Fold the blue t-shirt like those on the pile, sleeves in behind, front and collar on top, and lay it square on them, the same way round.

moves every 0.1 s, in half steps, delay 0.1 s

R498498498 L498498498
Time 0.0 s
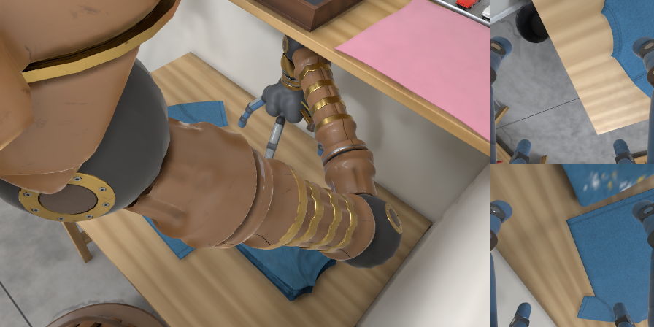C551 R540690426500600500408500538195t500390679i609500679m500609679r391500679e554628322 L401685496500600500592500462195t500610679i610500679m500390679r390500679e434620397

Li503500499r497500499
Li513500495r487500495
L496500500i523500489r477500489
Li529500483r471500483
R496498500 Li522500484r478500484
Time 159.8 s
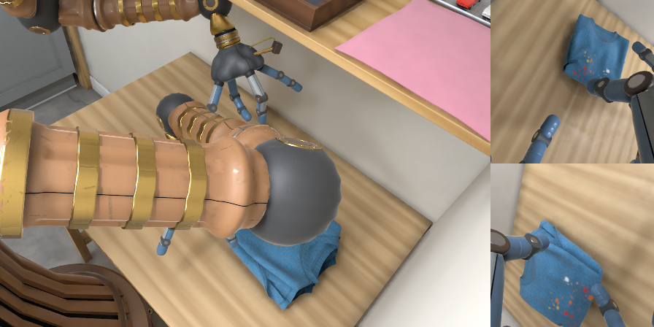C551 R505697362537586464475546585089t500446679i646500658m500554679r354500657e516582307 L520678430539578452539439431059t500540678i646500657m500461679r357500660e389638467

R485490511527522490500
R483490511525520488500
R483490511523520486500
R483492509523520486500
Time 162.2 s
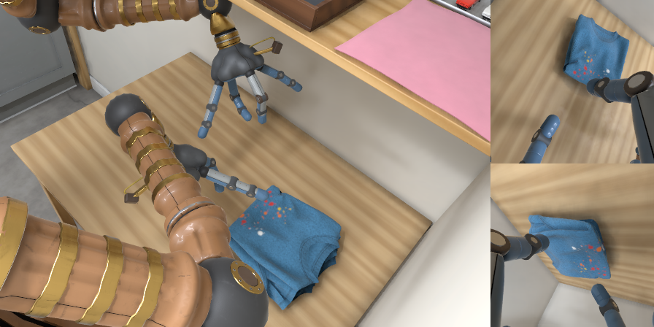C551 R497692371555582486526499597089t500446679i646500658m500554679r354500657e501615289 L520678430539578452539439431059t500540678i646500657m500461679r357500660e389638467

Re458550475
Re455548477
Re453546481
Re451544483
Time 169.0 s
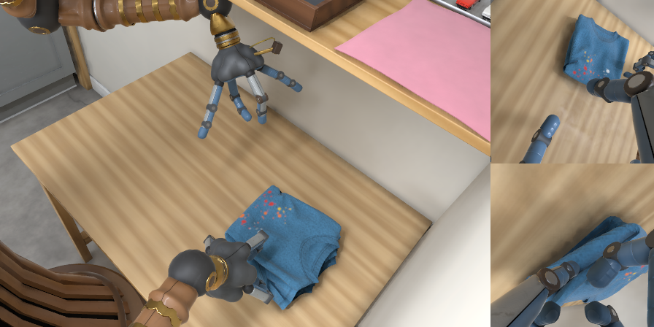C551 R519724350540582541557443558015t500500679i534500632m500535632r466500632e439643233 L520678430539579452539439431059t500540678i646500657m500461679r357500660e390638467

R504512502
R506508504
R506506506
R508504507
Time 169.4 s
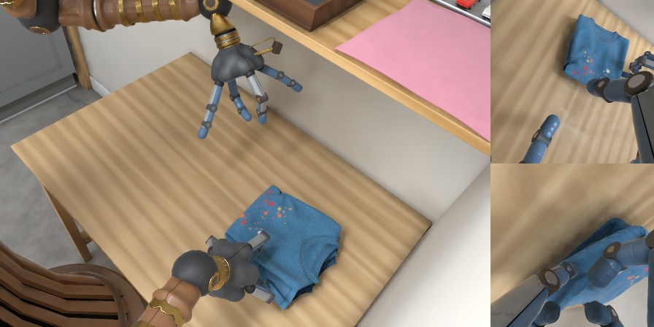C551 R521727351540582541557443559015t500500679i534500632m500535632r466500632e440643235 L520678430539579452539439431059t500540678i646500657m500461679r357500660e390638467

R510500507
R509496509e501508516
R508494507
R510492505
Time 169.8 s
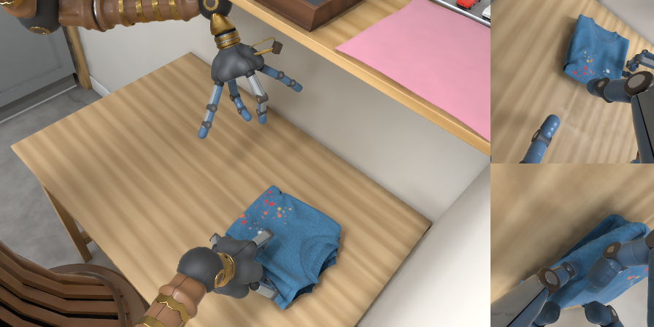C551 R523727353540582541557443558015t500500679i534500632m500535632r466500632e440645238 L520678430539579452539439431059t500540678i646500657m500461679r357500660e390638468

R512490505
R510490505
R510492505
R512494507
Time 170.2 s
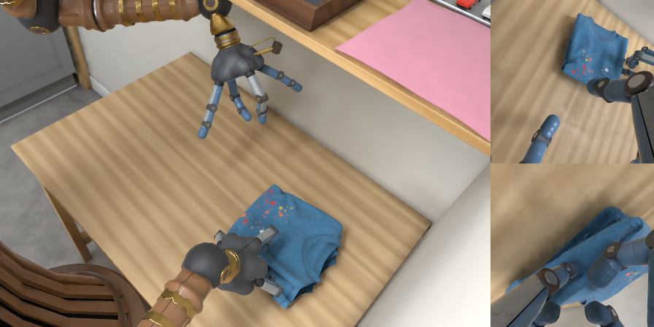C551 R525725354540582541557443559015t500500679i534500632m500535632r466500632e442645239 L520678430539579452539439431059t500540678i646500657m500461679r357500660e390638467

R512494507
R512496505
R512498505
R514498507
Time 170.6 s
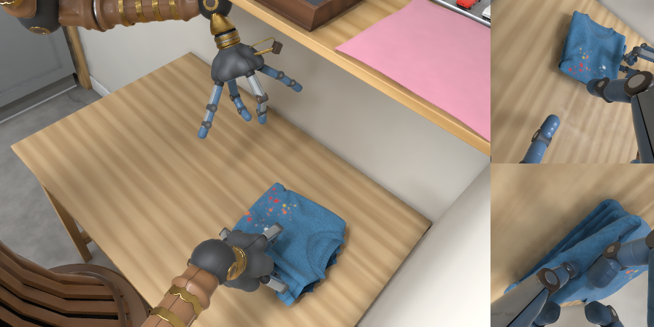C551 R528725355540582541557443559015t500500679i534500632m500535632r466500632e443645241 L520678430539579452539439431059t500540678i646500657m500461679r357500660e390638467

R516498507
R514500507
R514498505
R514498505
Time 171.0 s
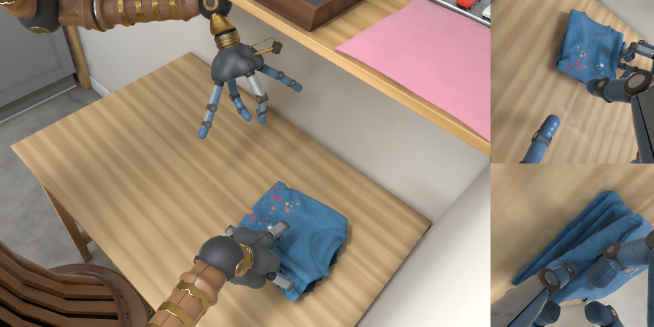C551 R532724357540582541557443558014t500501678i534500632m500535632r466500632e445646244 L520678430539579452539439431059t500540678i646500657m500461679r357500660e390638467

R514500505
hold
hold
Rt500498501
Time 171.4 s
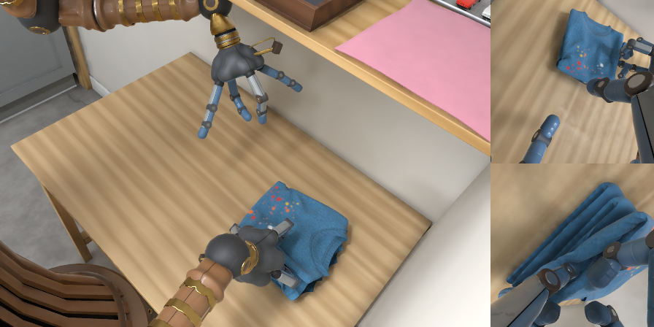C551 R534724358540582541557443559014t500501678i534500632m500535632r466500632e447646245 L520678430539579452539439431059t500540678i646500657m500461679r357500660e390638467

hold
R500500500t500498501
Rt500498501 L500500498t500503500m500496500
L510500497500498500500t500509500m500490500
Rt500497501 L522502494t500514500m500486500
L529504490498496498500t500516500m500483500e528492504
